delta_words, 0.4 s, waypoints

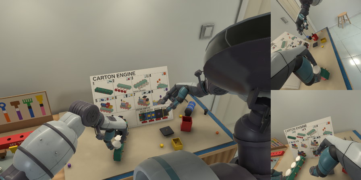R 158 615 789, -70 66 -28, -18 22 96, 34, tips 22 20 154, 21 95 155, 9 55 92. L -68 714 640, 0 100 2, -77 1 -64, 19, tips 22 -31 153, 23 -84 155, 9 -55 79. Base. Camera 822, 1 56 83, 100 -2 0

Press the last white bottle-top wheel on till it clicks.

R right 0 close 1t500501500i500500500m500500500 L down 7 tipaway 0 close 15t501493499i501507499m500500500 B500500500
